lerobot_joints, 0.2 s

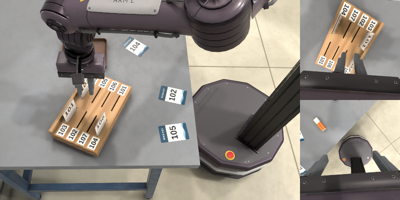R joints 8 -6 -43 104 2 -113 42, 372 55 210, 0 0 -100, 0 -100 0, 110. L joints 13 70 -23 65 -75 -21 20, 363 608 119, -6 10 -99, 77 64 2, 19. Torso joints 887. Camera 4 845 798, 27 -42 -87, -78 -63 6
{"right_j1.pos": 7.6, "right_j2.pos": -5.9, "right_j3.pos": -43.4, "right_j4.pos": 104.0, "right_j5.pos": 2.3, "right_j6.pos": -113.4, "right_j7.pos": 41.6, "right_grip.pos": 100, "left_j1.pos": 13.0, "left_j2.pos": 70.3, "left_j3.pos": -23.3, "left_j4.pos": 65.5, "left_j5.pos": -74.6, "left_j6.pos": -20.5, "left_j7.pos": 19.6, "left_grip.pos": 18, "t1.pos": 886.8}

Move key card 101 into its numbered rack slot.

{"right_j1.pos": 7.5, "right_j2.pos": -5.9, "right_j3.pos": -43.4, "right_j4.pos": 104.0, "right_j5.pos": 2.3, "right_j6.pos": -113.5, "right_j7.pos": 41.6, "right_grip.pos": 100, "left_j1.pos": 16.7, "left_j2.pos": 70.1, "left_j3.pos": -26.0, "left_j4.pos": 60.7, "left_j5.pos": -73.0, "left_j6.pos": -20.6, "left_j7.pos": 6.1, "left_grip.pos": 18, "t1.pos": 886.8}
